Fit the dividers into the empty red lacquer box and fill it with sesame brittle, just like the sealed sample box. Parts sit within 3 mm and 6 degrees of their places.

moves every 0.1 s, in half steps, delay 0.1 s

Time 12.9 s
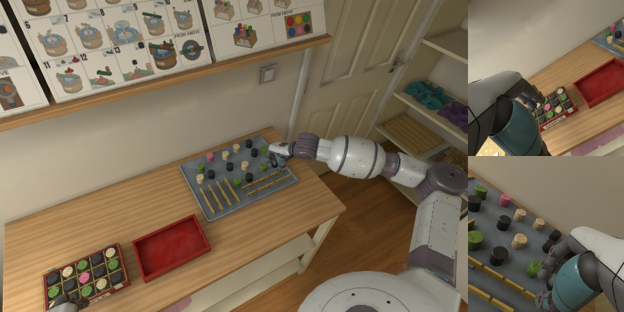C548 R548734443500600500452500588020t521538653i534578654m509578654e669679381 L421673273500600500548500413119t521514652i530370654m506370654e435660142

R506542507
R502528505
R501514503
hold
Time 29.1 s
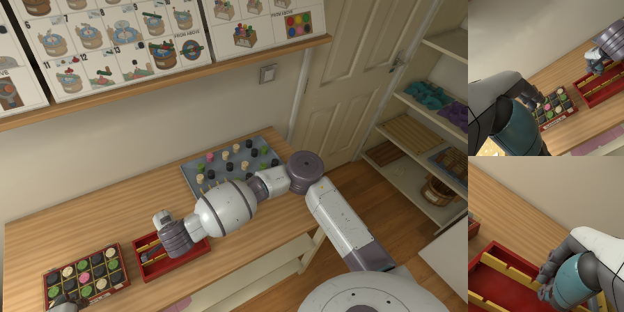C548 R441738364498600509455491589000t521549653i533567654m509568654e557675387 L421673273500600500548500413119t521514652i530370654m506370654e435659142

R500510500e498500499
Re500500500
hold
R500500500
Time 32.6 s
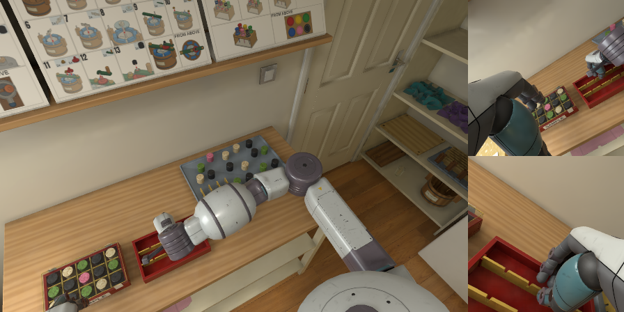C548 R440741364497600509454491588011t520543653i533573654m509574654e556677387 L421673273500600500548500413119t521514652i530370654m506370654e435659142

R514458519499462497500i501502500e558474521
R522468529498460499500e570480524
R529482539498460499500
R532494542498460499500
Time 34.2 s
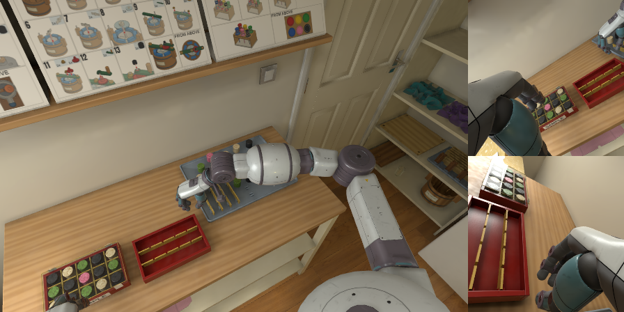C548 R462733394499600503400499498017t521539653i534577654m509577654e602679398 L421673273500600500548500413119t521514652i530370654m506370654e435659142

R529502543499460497500
R529500543499460497500
R529504543497462497500e491522500
R530510541499464497500e491518500
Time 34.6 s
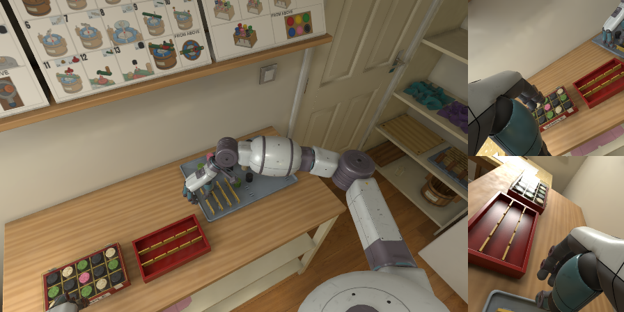C548 R468733402499600502405500470017t521539653i534577654m509577654e604686399 L421673273500600500548500413119t521514652i530370654m506370654e435659142

R524526535499472497500
R519542526499482497500
R509544515
R503534508501498498500
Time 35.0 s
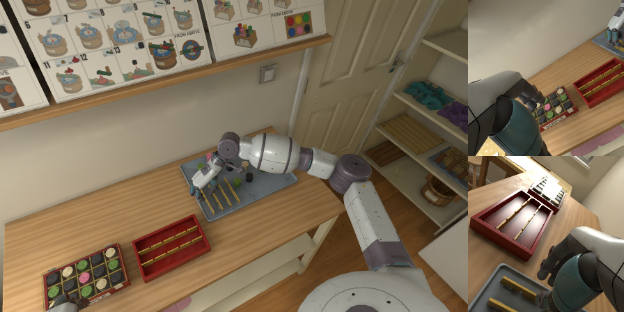C548 R473739408500600501411500453017t521539653i534577654m509577654e603691399 L421673273500600500548500413119t521514652i530370654m506370654e435659142

R500518500
hold
hold
hold
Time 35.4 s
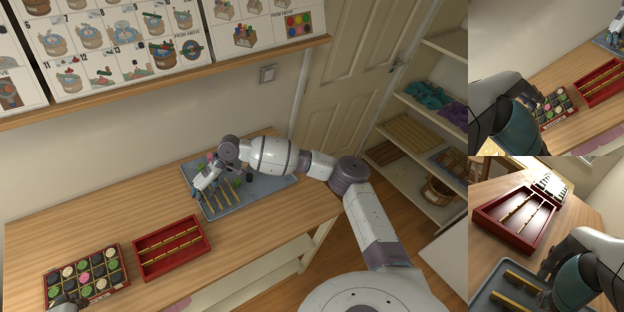C548 R473742409501600501412501453017t521539653i534577654m509577654e603693398 L421673273500600500548500413119t521514652i530370654m506370654e435659142

R499512497501500498500t500501500i500499500m500499500
R498524495t500505500i500496500m500495500
R498530495501498498500e494508499
R498524499i500496500m500495500e498504499
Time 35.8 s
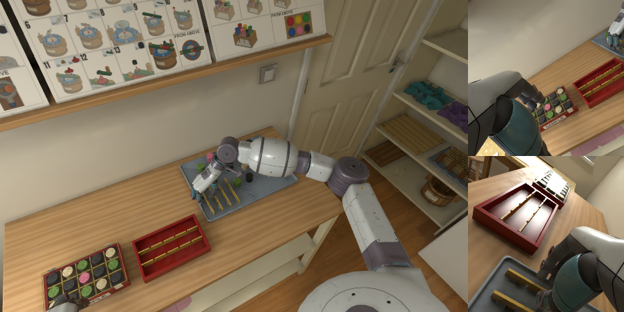C548 R473746408502600501412502453013t521541653i534575654m509574654e603694398 L421673273500600500548500413119t521514652i530370654m506370654e435659142

R500514500t500504500i500495500m500495500
Rm500495500
Rt500503500i500495500m500495500
Rt500504500i500495500m500495500
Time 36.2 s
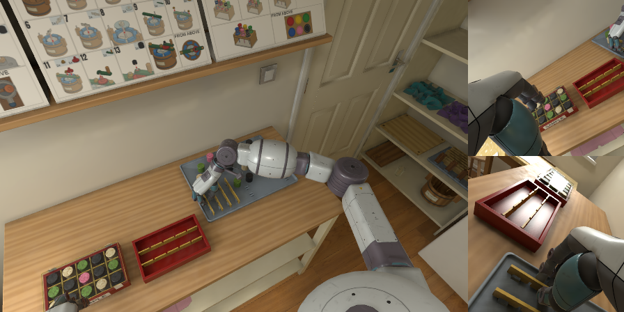C548 R473748408502600502412502453003t521546653i534569655m509569655e602695398 L421673273500600500548500413119t521514652i530370654m506370654e435659142

Rt500499500i500497500m500499500
R500498500t501506498i499498499m499497498
R500488500t501513495i498496497m499494496
R500468500t502519494i498494497m499492496
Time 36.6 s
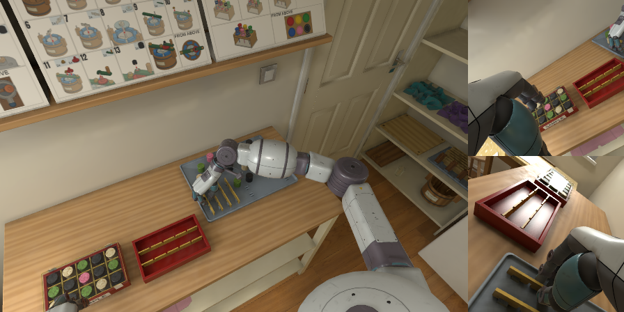C548 R473748408502600502412502453001t521546653i534567655m509567655e602695398 L421673273500600500548500413119t521514652i530370654m506370654e435659142

R498438495499502502500t502517494
R495420482i499493498m499492496e499462502
R485436450498500504500e497466501
R473466416497500503500i498492497e491480500
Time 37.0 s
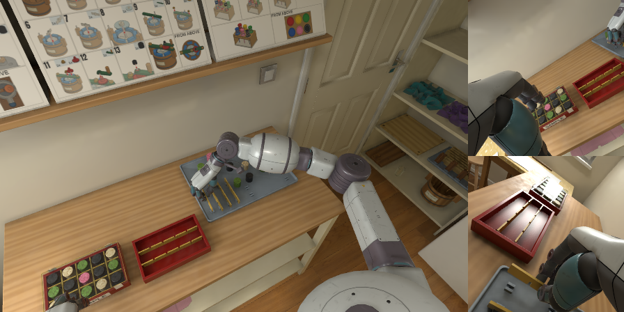C548 R472735406501600501412501453000t522548652i534568654m509567654e602690399 L421673273500600500548500413119t521514652i530370654m506370654e435659142

R465492395497500503500e485492500
R462498392e477494499
R464498393498500504500e477494499
R465500395e475496498
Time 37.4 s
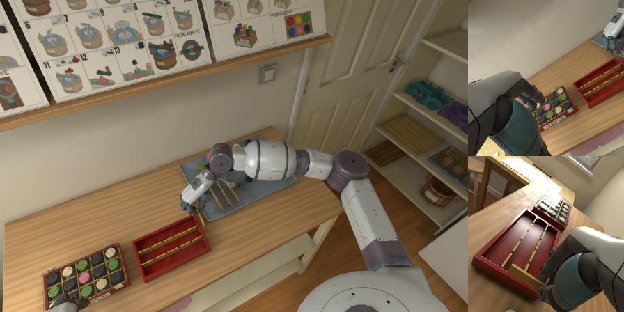C548 R465733385499600500412499453000t521548652i533568654m509567654e599687398 L421673273500600500548500413119t521514652i530370654m506370654e435659142

R470510408497500503500e475502498
R476516426497500503500e479504497
R486524457
R493524482
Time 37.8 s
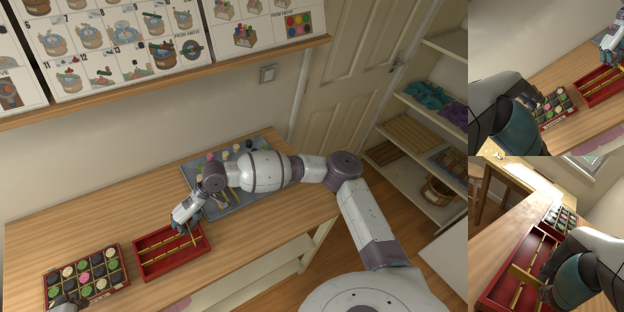C548 R459735367497600499411497454000t521548652i533568654m509567654e594686398 L421673273500600500548500413119t521514652i530370654m506370654e435659142

R499516497499500502500
hold
hold
Rt501515495
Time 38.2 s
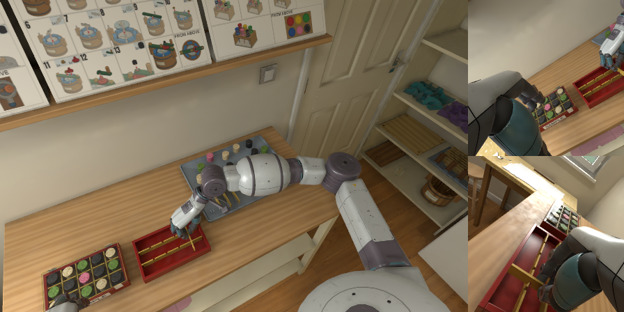C548 R459738366496600499411496454000t521548652i533568654m509567654e593688398 L421673273500600500548500413119t521514652i530370654m506370654e435659142

R500502500
R499506502499498502500
R499510502499496502500
R498510504501496503500
R499510502501496503500
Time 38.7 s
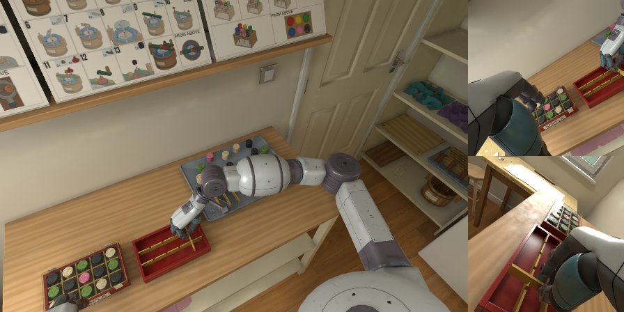C548 R458739367496600498412495453000t521548653i533567654m509567654e594690398 L421673273500600500548500413119t521514652i530370654m506370654e435659142

R499514502499496502500
R500518500
R500520500
R500518500
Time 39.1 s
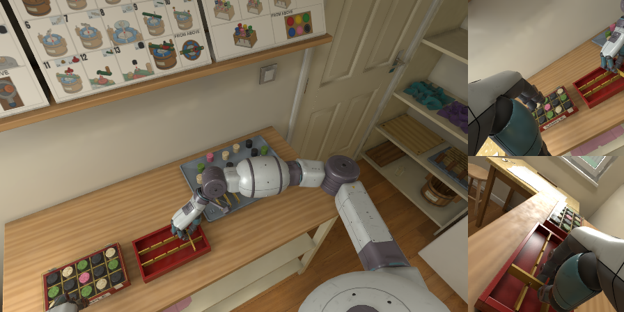C548 R458742367494600498413494450000t521548653i533567654m509567654e594692398 L421673273500600500548500413119t521514652i530370654m506370654e435659142

R500518500
R500514500e502500501
R500510500
hold
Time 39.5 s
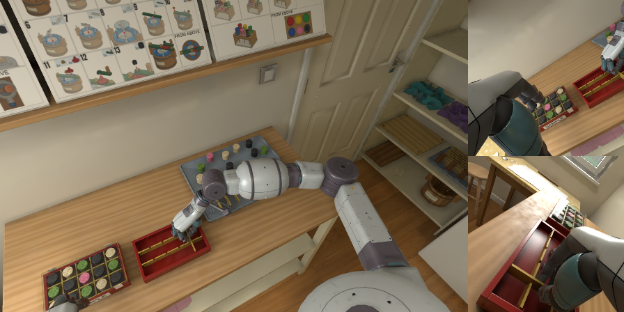C548 R458745367494600498413494450000t521548653i533567654m509567654e594694398 L421673273500600500548500413119t521514652i530370654m506370654e435659142

hold
hold
R500504500
R500508500
R500508500
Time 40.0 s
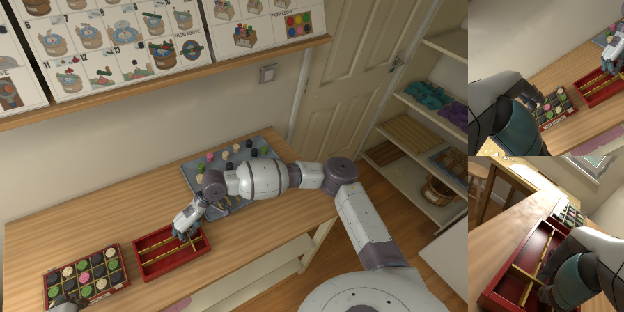C548 R458746367494600498413494450000t521548653i533567654m509567654e594694398 L421673273500600500548500413119t521514652i530370654m506370654e435659142

R500506500
hold
hold
R500502500500502500500t500511496i499495498m499494497
Rt500504499i500498499m500498499
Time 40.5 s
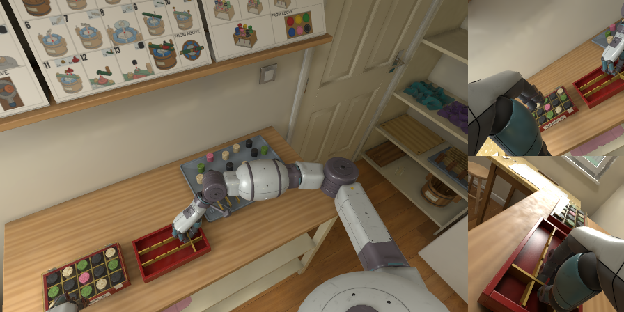C548 R458747367494600498413494450000t521548653i533567654m509567654e594694398 L421673273500600500548500413119t521514652i530370654m506370654e435659142

Rt500499500i500501500m500501500
hold
R500498500t500499500i500501500m500501500
R500492500i500501500m500501500
R500480500t500497500i500503500m500503500
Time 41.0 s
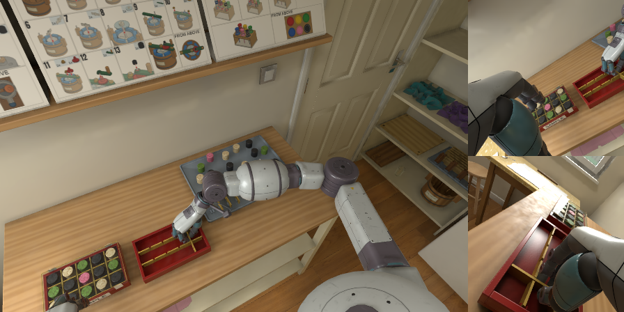C548 R458747367494600498413494451003t521546653i533569654m509569655e594694398 L421673273500600500548500413119t521514652i530370654m506370654e435659142

R502468501t500493500i500507500m500509500
R505446509501500498500t501492500i500507500
R513434525502500496500t501496500e504458502
R526448555502502496500e521464503
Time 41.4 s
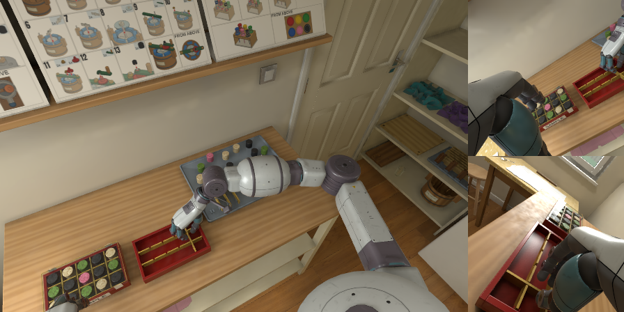C548 R459739368495600499413495451017t521539653i533576654m509577655e594692398 L421673273500600500548500413119t521514652i530370654m506370654e435659142

R541476581502502496500e538486503
R549496598502502496500e542502503
R548500600502500495500e539504502
R548500600502502495500e532502501
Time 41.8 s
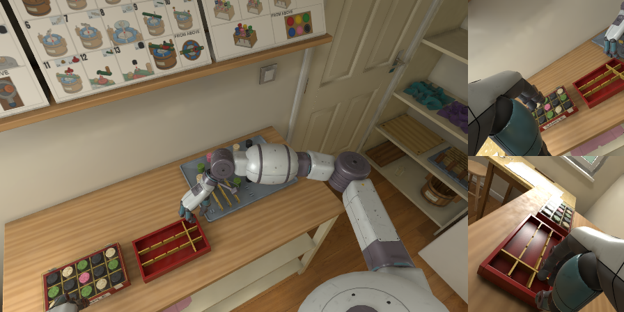C548 R468733384497600500412498452018t522539653i533577654m509578655e601688398 L421673273500600500548500413119t521514652i530370654m506370654e435660142

R547502597502502495500e530502500
R548502600502502495500e526500500
R544506594e520502500
R536528572502500496500e511512500
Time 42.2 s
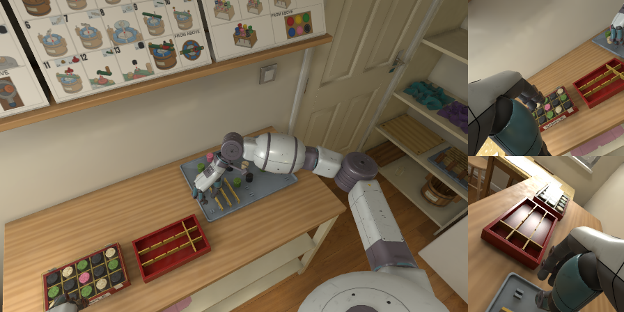C548 R478733404501600501412501453018t522539653i533577654m509578655e607688399 L421673273500600500548500413119t521514652i530370654m506370654e435659142

R523546547e512520499
R510548522
R501530507
R498516499
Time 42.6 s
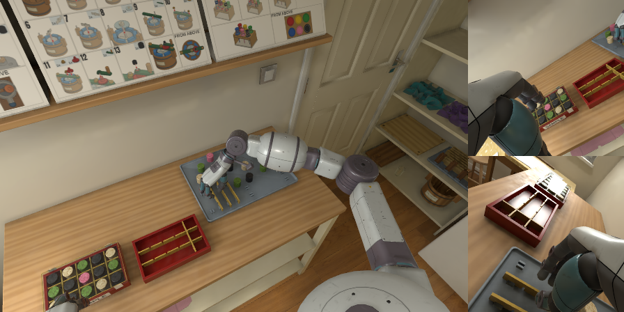C548 R482741413502600501412502453018t522539653i533577654m509578655e610692398 L421673273500600500548500413119t521514652i530370654m506370654e435659142

hold
hold
hold
R501512498t500503500i500497500m500496500
R501522498497500501500t500504500i500496500m500495500
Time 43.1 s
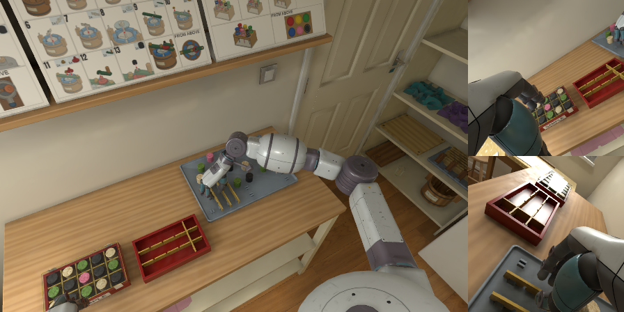C548 R482743413502600501412502453018t522539653i533577654m509578655e609693398 L421673273500600500548500413119t521514652i530370654m506370654e435659142

R503528499i500496500m500495500
R502522501t500504500i500496500m500494500
R500514500i500496500m500495500
Rt499503500i500495500m500494500
